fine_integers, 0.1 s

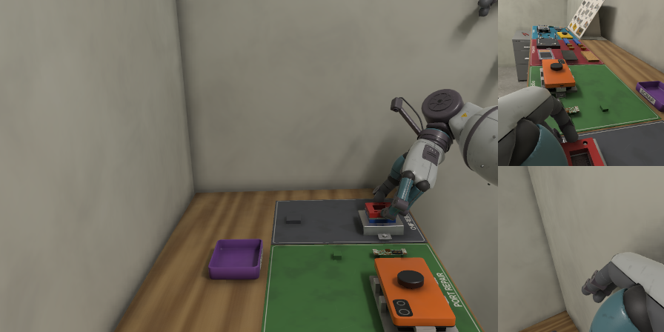R 677 -157 399, 25 73 -63, 96 -10 26, 119, tips 21 -14 152, 30 130 154, 6 130 155. L 820 135 32, 47 35 -81, 60 -80 0, 30, tips 29 -24 134, 26 -93 134, 9 -56 79. Camera 402 950 397, 66 -70 -28, -74 -67 -6
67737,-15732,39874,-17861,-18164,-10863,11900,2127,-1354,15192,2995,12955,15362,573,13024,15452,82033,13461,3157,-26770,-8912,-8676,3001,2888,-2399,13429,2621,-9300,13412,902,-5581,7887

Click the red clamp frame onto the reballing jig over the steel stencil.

67883,-15706,39926,-17856,-18172,-10860,11900,2124,-1353,15192,2996,12954,15362,572,13023,15453,82204,13569,3210,-26698,-8960,-8628,1475,2673,-5042,12595,2856,-6716,12534,900,-5583,7877
